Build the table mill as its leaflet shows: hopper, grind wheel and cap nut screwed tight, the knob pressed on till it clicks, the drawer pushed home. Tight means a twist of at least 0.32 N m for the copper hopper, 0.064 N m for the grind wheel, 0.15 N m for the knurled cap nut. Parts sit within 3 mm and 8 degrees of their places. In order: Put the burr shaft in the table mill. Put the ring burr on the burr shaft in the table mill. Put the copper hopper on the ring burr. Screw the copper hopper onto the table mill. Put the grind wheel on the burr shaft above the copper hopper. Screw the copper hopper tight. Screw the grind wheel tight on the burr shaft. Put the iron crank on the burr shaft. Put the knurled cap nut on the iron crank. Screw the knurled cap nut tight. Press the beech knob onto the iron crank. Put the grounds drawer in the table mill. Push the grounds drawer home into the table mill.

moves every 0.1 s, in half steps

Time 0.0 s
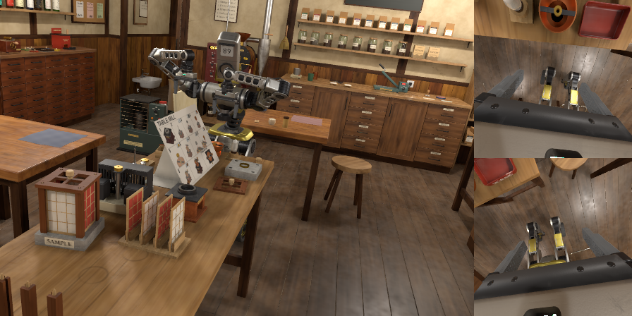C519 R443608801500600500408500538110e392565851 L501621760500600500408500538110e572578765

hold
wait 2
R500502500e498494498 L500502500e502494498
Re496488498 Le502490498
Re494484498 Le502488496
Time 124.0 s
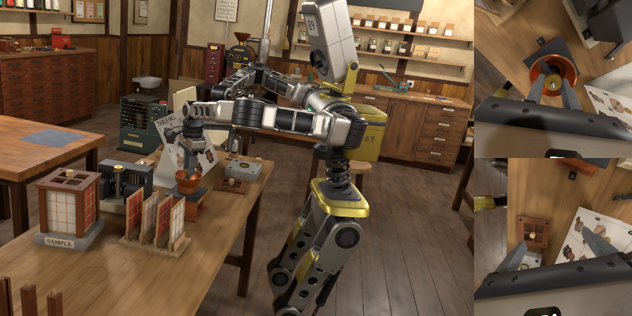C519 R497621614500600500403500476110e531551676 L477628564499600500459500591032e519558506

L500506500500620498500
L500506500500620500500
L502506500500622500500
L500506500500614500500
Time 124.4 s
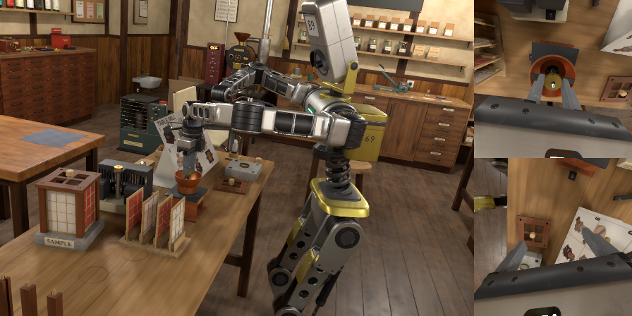C519 R497621614500600500403500476110e531551676 L477628564500600500544500590032e519561506

L500506500500576500500
L500506500500536500511
hold
L500502500
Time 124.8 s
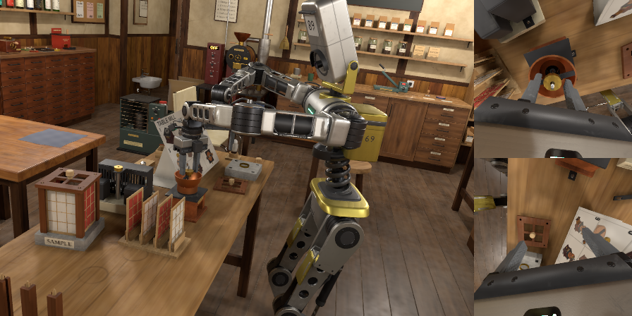C519 R497621614500600500403500476110e531551676 L477628564500600500572500569043e519562506

hold
hold
L500500498
hold
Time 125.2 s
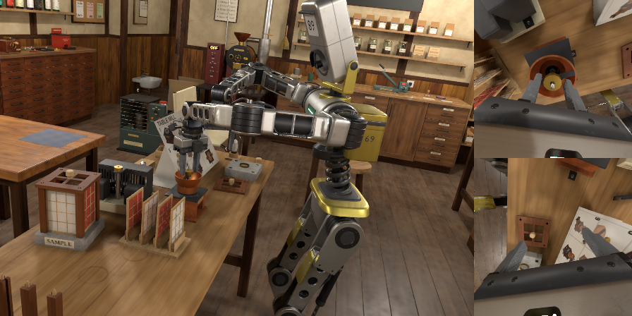C519 R497621614500600500403500476110e531551676 L477628564500600500572500569043e519561506

hold
hold
L500500500500452500500e500490502
L500498500500404500500
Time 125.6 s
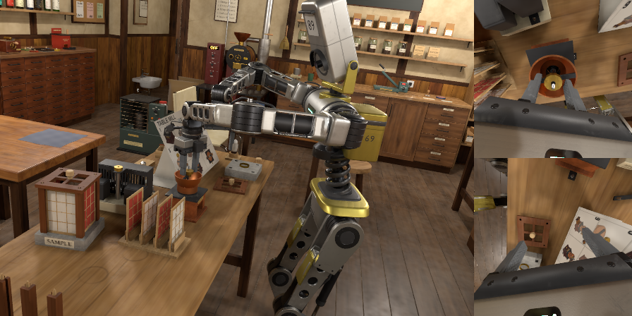C519 R497621614500600500403500476110e531551676 L477628563500600500563500578043e519561506

L500498502500384500500
L500498500500382500500
L500498500500380500500
L500500500500380500500
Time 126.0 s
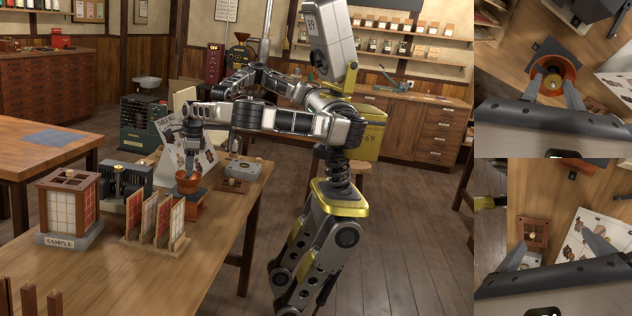C519 R497621614500600500403500476110e531551676 L477627564500600500471500596043e519559506

L500500500500382500500e500490504
L500500500500382500500
L500500500500382500500
L502500500500382500500
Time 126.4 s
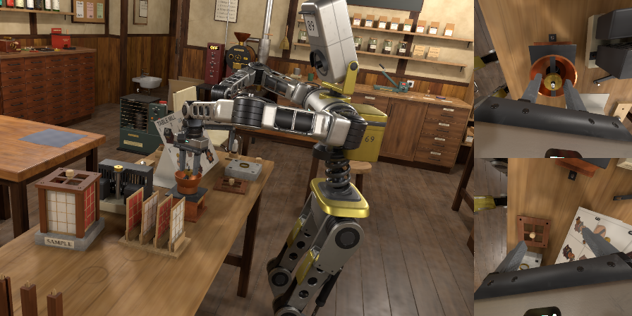C519 R497621614500600500403500475110e531551676 L477628563500600500408500539043e519558507

L500500500500382500500
L500500500500390500460e500484506
L500500500500430500460
L500500500500474500468
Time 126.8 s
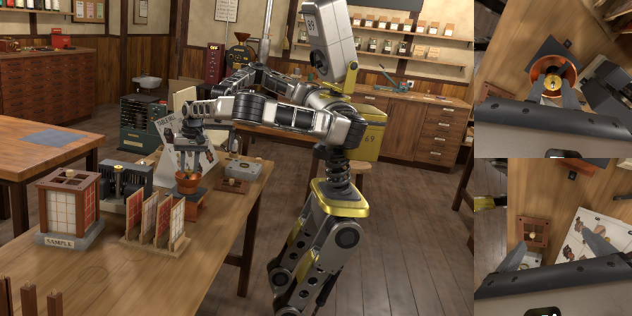C519 R497621614500600500403500476110e531551676 L477628564500600500402500478032e519555507

L500500500
hold
L500504500
L500506500500508500500
L500506500500546500500
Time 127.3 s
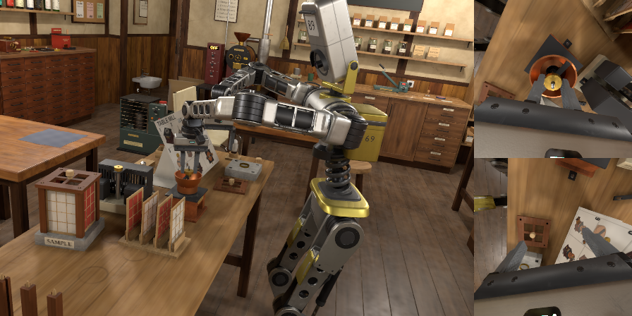C519 R497621614500600500403500476110e531551676 L477628564500600500402500482032e519555508

L500506500500586500500
L500506500500608500500
L500506500502612500500
L500506500502612500500
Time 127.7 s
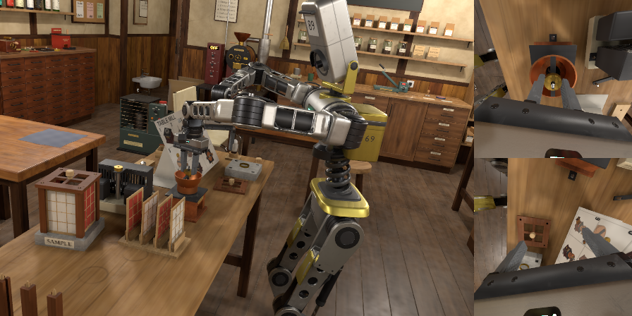C519 R497621614500600500403500476110e531551676 L477628563500600500417500555032e519557507

L500506500500612500500
L500506500500612500500
L500506500500614500500
L502506500500614500500
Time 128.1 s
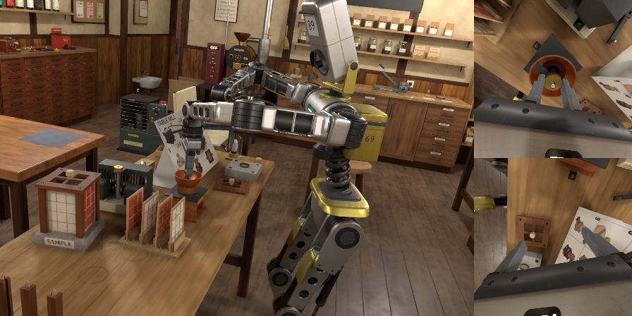C519 R497621614500600500403500476110e531551676 L477628564499600500484500599032e519559506

L502506500500612500500e500504498
L500508500500612498500
L500508500500606498500
L502508500500568500500
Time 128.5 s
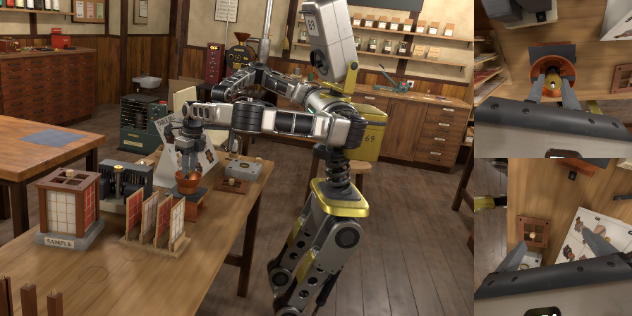C519 R497621614500600500403500476110e531551676 L477628564500600500557500582032e519560506

hold
L500508500500504498500
hold
hold
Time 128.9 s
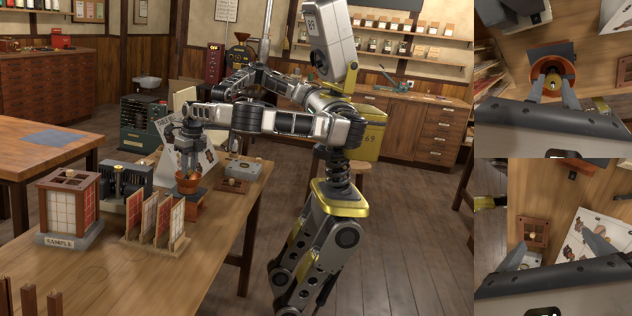C519 R497621614500600500403500476110e531551676 L477628564500600500560500580032e519561506

R505506482492484499460 L502508500500500500512
R509514461482468497460 L502504500
R518520439468450498460 L500488498
R523520422460438501475 L500470498500492500500
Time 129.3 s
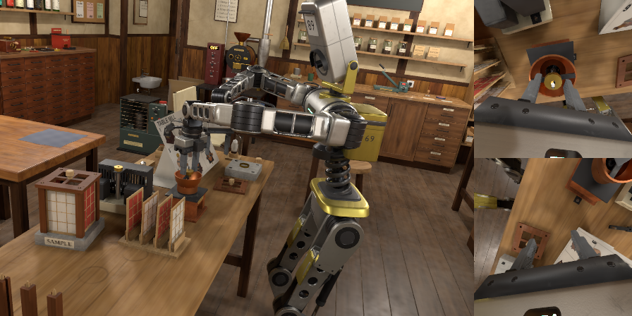C519 R500624604503599483413494450055e531555676 L477627563500600500560500580044e519560506

R524516416454436507500 L500478500500454500500
R522510418453438513500e498536500 L500494500500414500500
R521504422453442517500e500538504 L500504500500394500500e498492506
R519500425453446523500 L500504500500390500500
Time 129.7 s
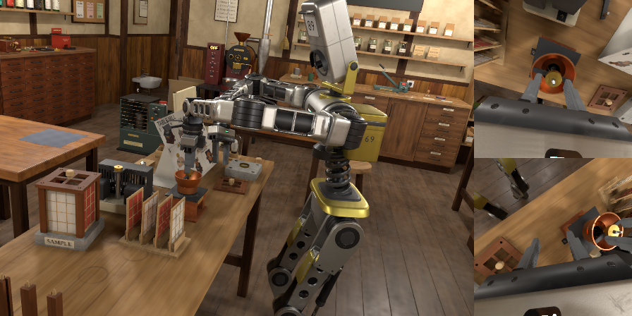C519 R504626587508588454445465424052e530563677 L477625563500600500502500600044e519558506

R513496429454452529500 L498500500500388500500
R509492433456456533500 L500500500500388500500
R504488438458462537500 L500500500500390500500
R500484442459468541500 L500500500500390500500
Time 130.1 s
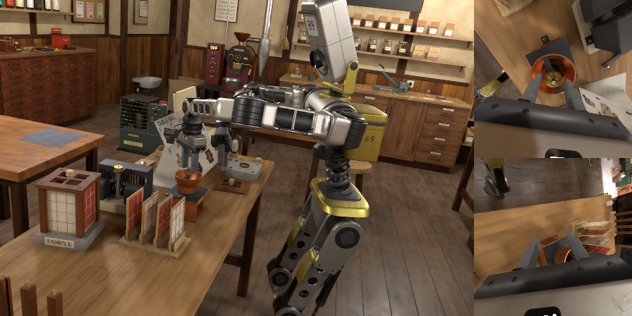C519 R506624573505572431482432429052e531573677 L477625563500600500428500570044e519557506

R494484448461472545500 L500500500500390500500e500484506
R489484457465478548500 L500500502500390500476
R485484461469484550500 L500500502500390502500
R482484467474488554500 L500500500500396500467
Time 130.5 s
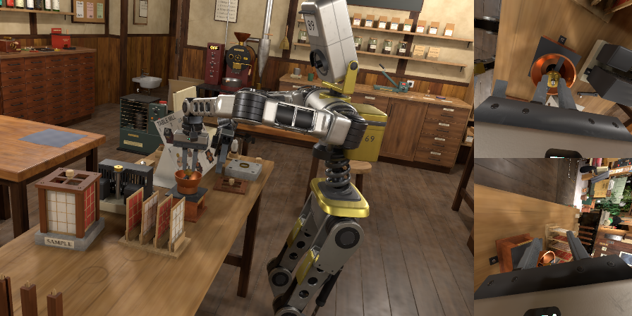C519 R504621564496555417515418445052e532581677 L477625564500600500400500506020e519554507

R476486474478494556500 L500500500500434500500
R471488482482498555500 L500500500500476500500
R469492490488502557500
R468496494494506557500
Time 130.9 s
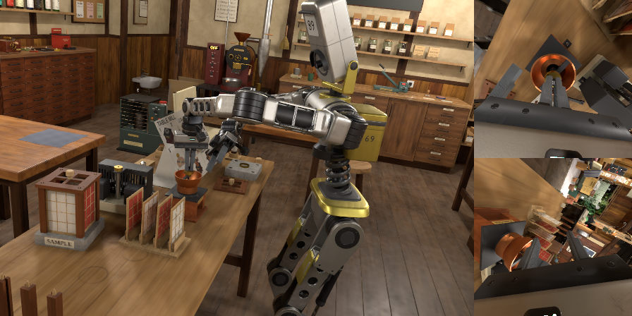C519 R497618560477537410554428456052e534586677 L477625564500600500403500477004e519554507

R466500500500510556500 L500500500500500500500
R462502509506514558500
R461508519512518557500
R461512523518520555500e557588482
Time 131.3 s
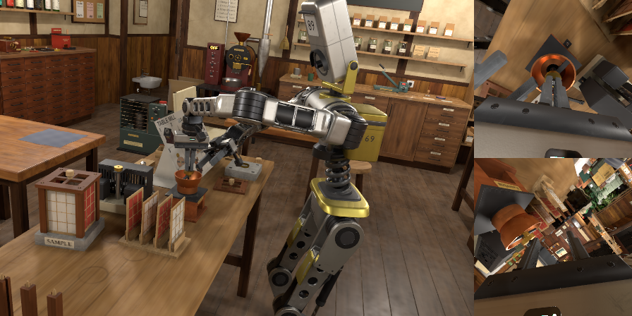C519 R490619562454528416573458446052e542602675 L477625564500600500403500477004e519554507

R462516529526520552500e562588476
R466520534531520550500e564582470
R474520532529518540500e560568470
R482516525522514529500e556558466
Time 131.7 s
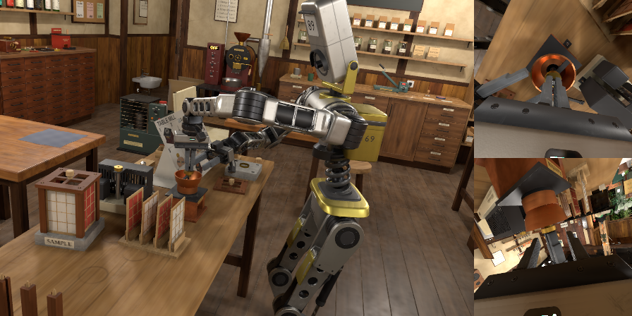C519 R483623569435526428573495432052e555619670 L477625564500600500403500477004e519554507

R489508515513508513500e536538473
hold
hold
R502502500500500500500
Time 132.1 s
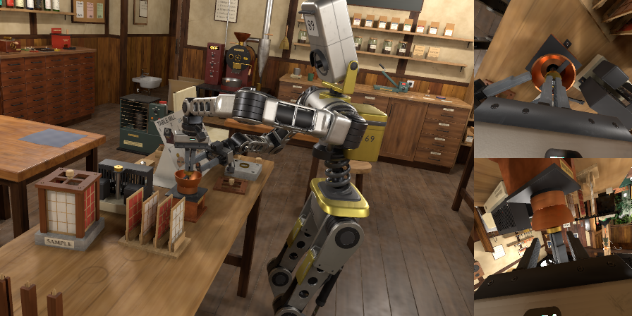C519 R482623570433526431572500430052e559624666 L477625564500600500403500477004e519554507

R498502496
R485508481e496514470
R471512464e494526446
R471514462e496526442
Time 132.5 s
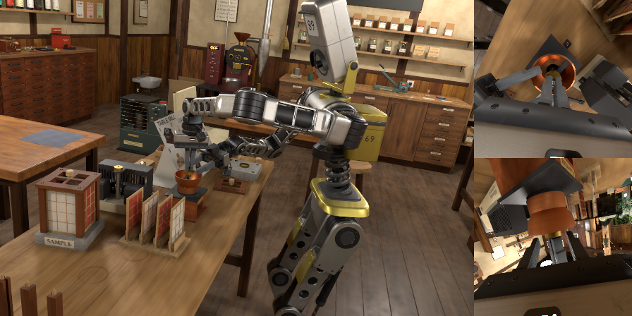C519 R479625565433526431572500430052e558626661 L477625564500600500403500477004e519554507

R476510472500500500460e497518454
R487506485500500500460e500510474
R496500496500500500465
R498500498
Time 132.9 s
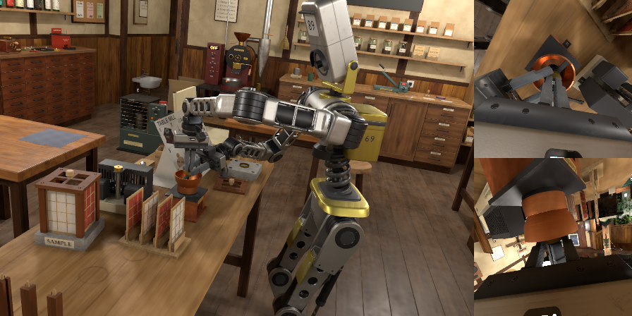C519 R476626562433526431572500430033e558629654 L477625563500600499403500477004e519554507

L502500502500494500500
L502500502500464500500
L502500502502432500500
L502500502502426498500
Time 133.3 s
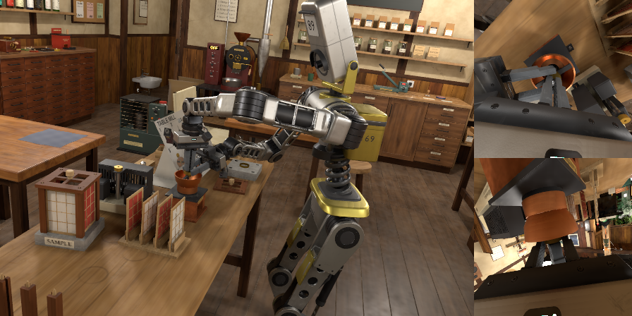C519 R476626562433526430572500431033e558629655 L477625563500600500415500447004e519553507

L502500502500438498500
L502500502500464500500
hold
hold
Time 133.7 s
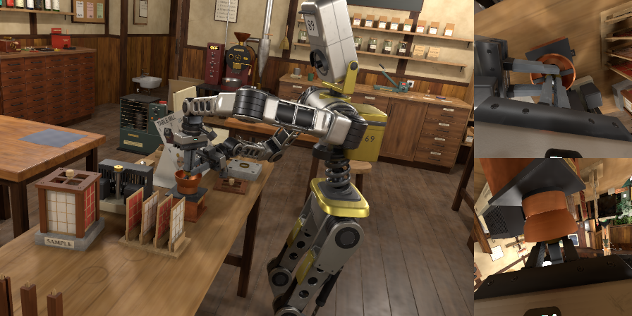C519 R476626562433526430572500431033e558629655 L477625563500600500428499431005e519553508

L502500502500480498500
L502500502500464498500
L502500502500458500500
L502500502502462500500
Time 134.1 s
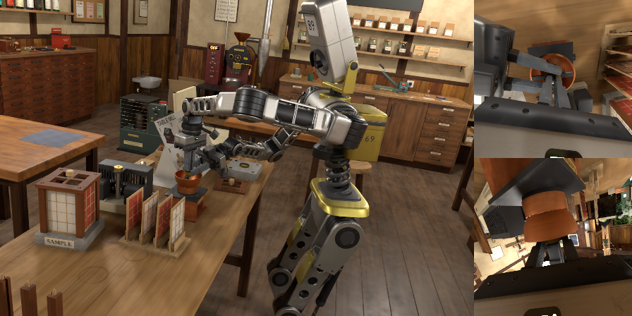C519 R476626562433526430572500431033e558629655 L477625563500600499446499416006e519552508

L502500502502476500500
hold
hold
R498500498500502500519 L502500502500498498534
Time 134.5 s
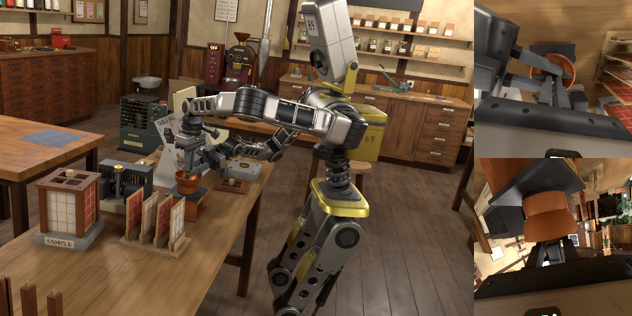C519 R476626562433526430572500431035e558629655 L477625563500600500452500413006e519552508

hold
hold
hold
R502500504
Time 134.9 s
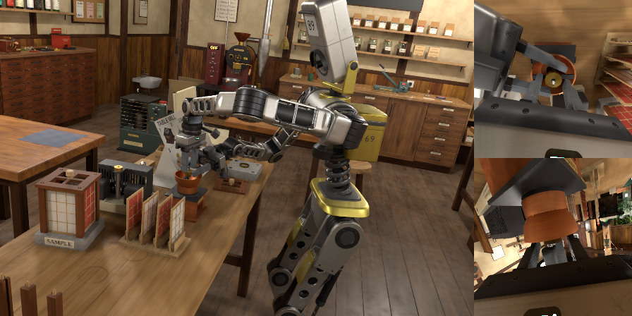C519 R476626562433526431572500430052e558629654 L477625564501600500452500412040e519552508

R517494517e523506508
R530488532e538508521
R535486538e536504530
R530488532e532504526
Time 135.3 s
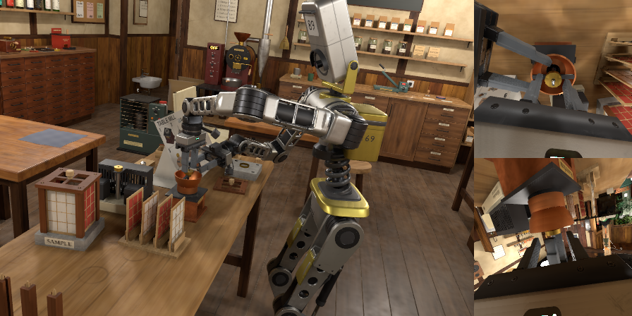C519 R481624568433526431572500430052e564630658 L477625564501600500452500412040e519552508

R519492517e521504513
R506498506e508502503
R500500500e502500500
hold
R502498502 L500496500
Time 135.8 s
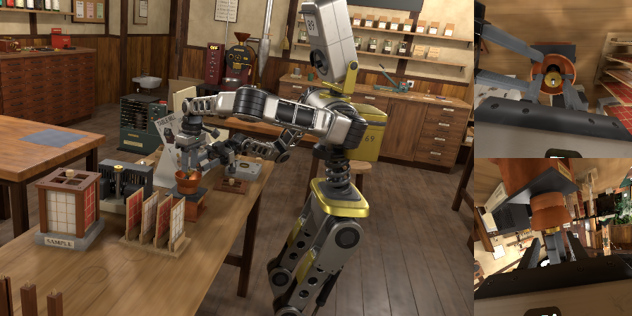C519 R484623570433526431572500430052e567630659 L477625564501600500452500412040e519552508

R513496513508498501500 L500476500
R526492528518494505500 L500452494500496500494
R533492538539488507500 L498432468500480500500
R533494540555482510500 L496426438500462500500
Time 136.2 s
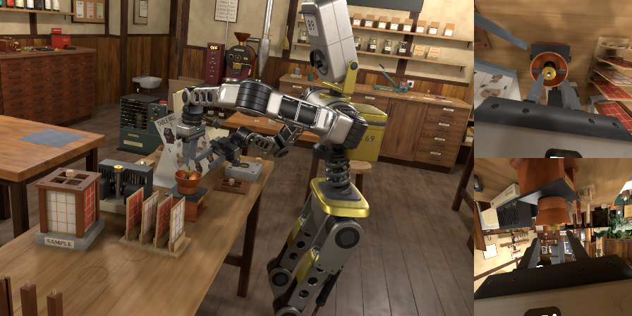C519 R488622575435534432574512434052e566626666 L477616561500600500458500409034e521548505

R531494540563476512500 L494436406500452500500e532458434
R531494542565470512500 L492456388500448500500e535468427
R529492544565466510500 L492478378500448500500
R527492546563464506500 L490496376500448500500
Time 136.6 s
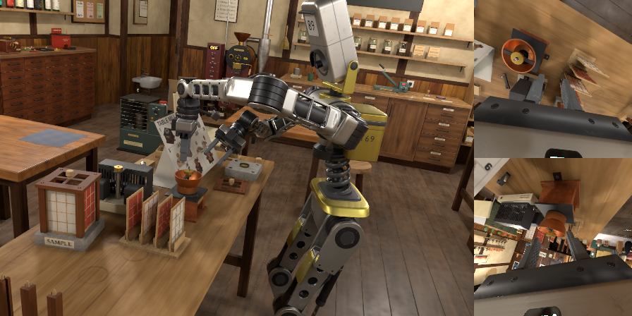C519 R495621584444559442583544464052e555613678 L475606539500600501494500400034e528541490

R525492546560460504500 L489508374500450498500
R523490547558456502500 L489508374500450498500
R523488549554454500500 L491510374498448500500
R523488551552452498500 L491510374498448500500
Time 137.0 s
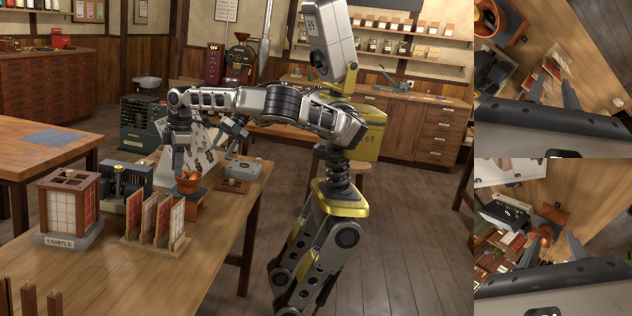C519 R501618596460582458584551518052e547599682 L473608508500600500536500407034e536543476

R521486551550450497500 L489510374498448500500e531508462
R520486551548448493500 L490510378500450500500e524508470
R518486551545444489500 L490508384500454500500
R518484551543442487500 L493508394500458500500
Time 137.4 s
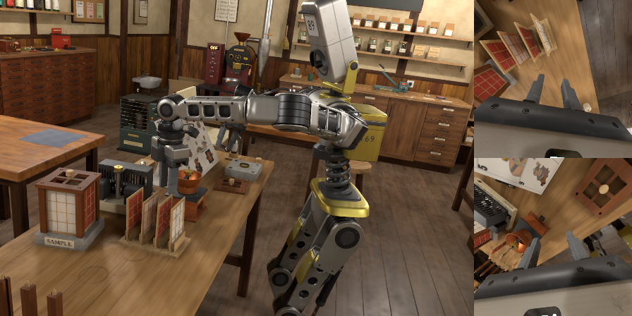C519 R505615607478595477570532564052e541589684 L471610483500600501567501426034e541546469

R518482551539442483500 L495508420498466500500
R518484551537442481500e480452497 L496506448498478500500
R515484547531446482500e484440503 L498502474498490500500
R513484541525454482500e488442503
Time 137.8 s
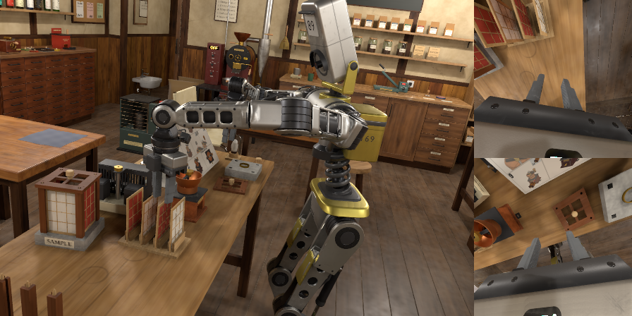C519 R509612617496600496540505592052e538579683 L470611473500600500577500436034e542548468

R508490526515472487500e494466502 L500498500500500500500
hold
hold
hold
hold
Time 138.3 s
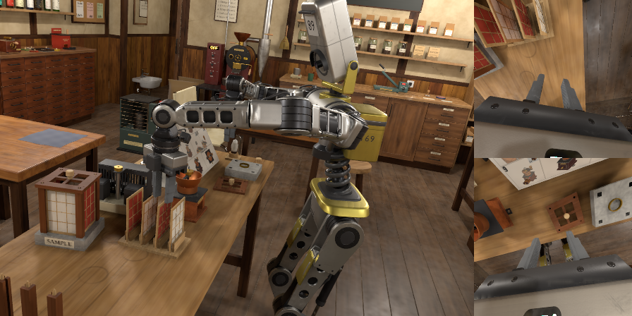C519 R510611619500600500532500595052e537574684 L470611473500600500577500436034e542548468

hold
B500500494
B500500484
B500500472
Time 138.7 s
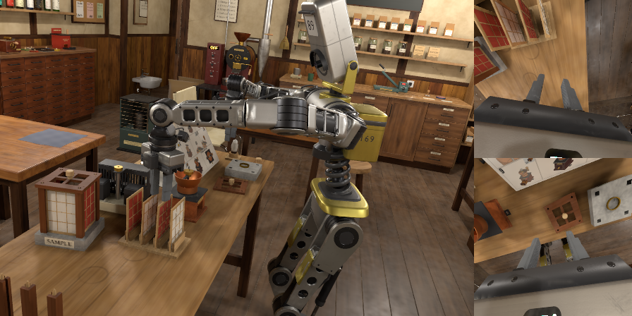C519 R511611622500600500535500594052e539574685 L467611477500600500575500433034e540548469

L498500502 B500500461
R500500502 L498500504 B500500450
B500500441
L498500502 B500500434
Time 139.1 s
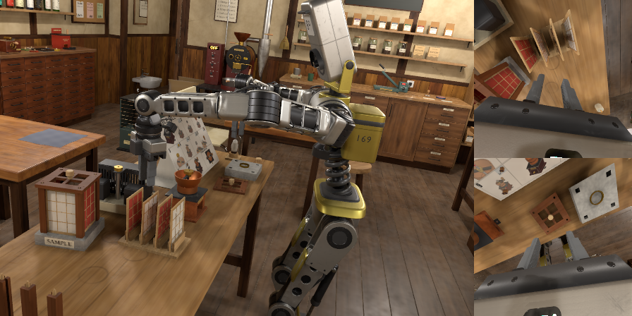C519 R519611636500600500549500587052e555574693 L453611500500600500563500423034e525548479

B500500428
B500500424
B500500421
B500500420
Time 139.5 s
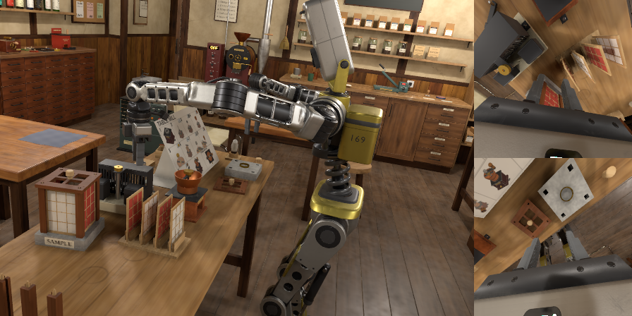C519 R535611654500600500568500574052e582574701 L440611536500600500544500410034e505548499

R502500500 B500500422
B500500425
R500500500 L500500500 B500500430
B500500436
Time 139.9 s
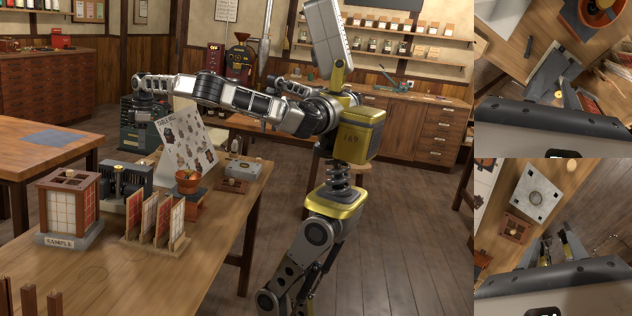C519 R554611667500600500582500557052e611574702 L435611573500600500523500403034e490548523

B500500444
L500500498 B500500453
B500500463
B500500474
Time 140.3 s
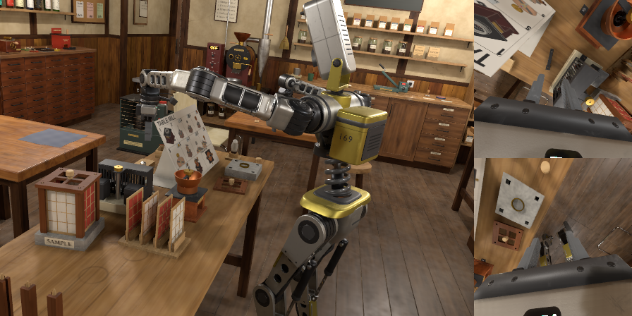C519 R566611672500600500589500546052e629574700 L436611595500600500510500401034e484548540

R498500498 L500500498 B500500486
L500500496
hold
hold
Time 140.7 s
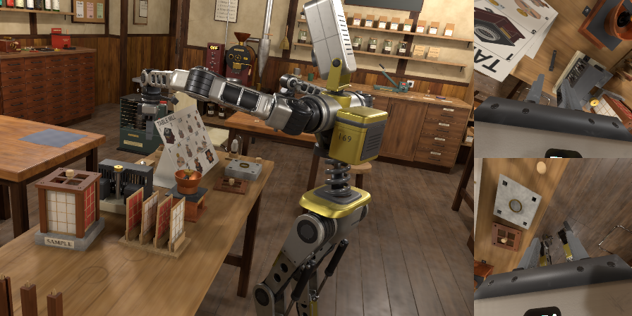C519 R567611673500600500590500545052e632574699 L436611597500600500509500400034e483548543

hold
hold
L501516480
L500538464500498500500
L494568466
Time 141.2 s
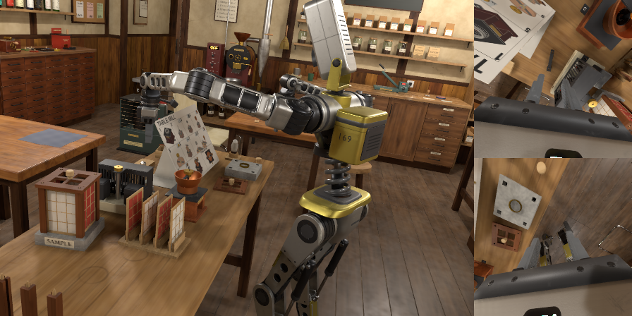C519 R567611673500600500590500545052e632574699 L436614593500600500510500400034e483549539

L489590483500498500500
L480606505
L474612524
L484610525
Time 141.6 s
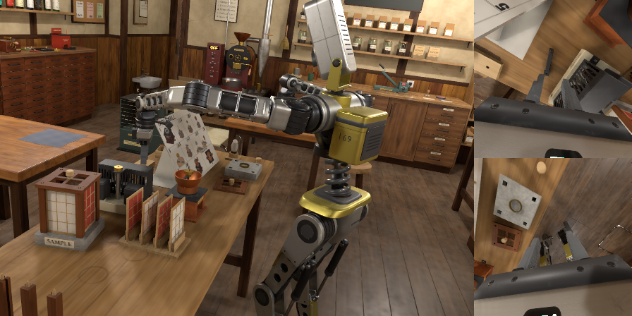C519 R567611673500600500590500545052e632574699 L432636593500600500510500401034e481560545

L495600518
L505576510
L510552505
L508526501
